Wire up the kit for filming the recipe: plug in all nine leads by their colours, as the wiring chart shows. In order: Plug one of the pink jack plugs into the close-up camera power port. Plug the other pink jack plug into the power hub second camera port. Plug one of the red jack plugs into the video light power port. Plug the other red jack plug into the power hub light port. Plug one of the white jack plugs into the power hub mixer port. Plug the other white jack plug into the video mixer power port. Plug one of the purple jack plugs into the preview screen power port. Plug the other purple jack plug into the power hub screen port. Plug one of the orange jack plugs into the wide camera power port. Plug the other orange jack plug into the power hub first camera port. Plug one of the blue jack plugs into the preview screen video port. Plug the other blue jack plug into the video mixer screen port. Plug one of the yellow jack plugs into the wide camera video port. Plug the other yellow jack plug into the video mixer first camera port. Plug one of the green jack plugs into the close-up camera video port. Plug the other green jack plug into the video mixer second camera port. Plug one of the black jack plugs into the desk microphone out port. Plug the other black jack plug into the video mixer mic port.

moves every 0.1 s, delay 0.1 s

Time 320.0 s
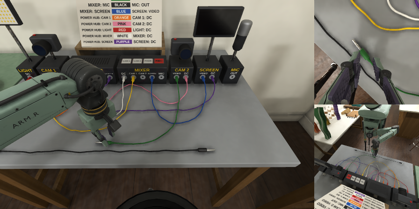C546 R458614319496600503561500579026e414551239 E500546

R501501500500480500500e499501503
R500501500500481500500e496510505
R500502500500481500500
R500502500500481500500
R500502500500481500500
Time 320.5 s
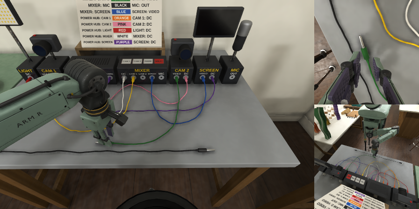C546 R458615319495600501526500597026e414552241 E500546

R500506500500484500500
R500511500500487500500
R500516500500493500500
R500518500
R500511500
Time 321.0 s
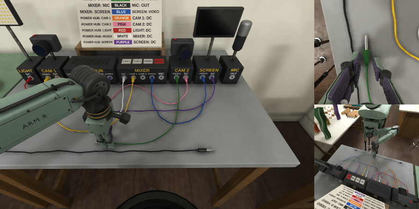C546 R458621319495600500507500600026e414552242 E500546

R500504500
R500500500
R500500500500500500474
hold
hold
hold
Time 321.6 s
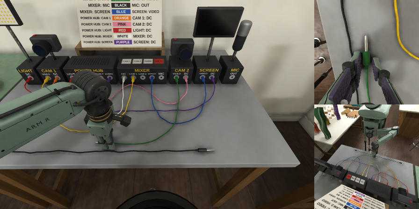C546 R458623319495600500507500600018e414553242 E500546

hold
hold
hold
hold
hold
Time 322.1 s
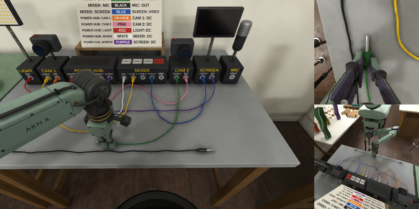C546 R458623319495600500507500600012e414553242 E500546

hold
R500485501500504500500
R501470503500509500500e504488498
R503463509500512500500
R507465518500514500500
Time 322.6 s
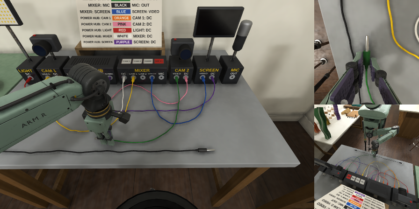C546 R458616319495600501513500599012e414551242 E500546

R510475527500516500500
R511488532500517500500
R512495534500518500500e504500538
R512499533500518500500e505501536
R512500534501518500500
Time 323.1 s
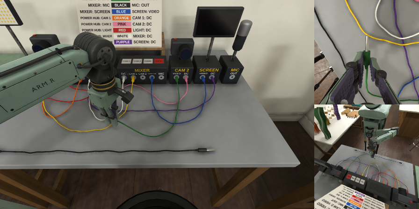C546 R464605335496600502544500590012e417548260 E500546

R511500534501518500500
R511500533501518500500
R511500532501517500500
R512500533501518500500e511503531
R512500532501518500500
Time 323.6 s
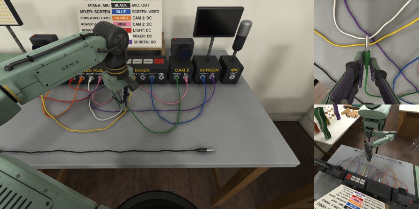C546 R470605353497600503571500570012e421552278 E500546

R512500532501518500500
R511500533500517500500
R511500533500518501500
R512500532501518500500e516504527
R512502531501517500500e516504525
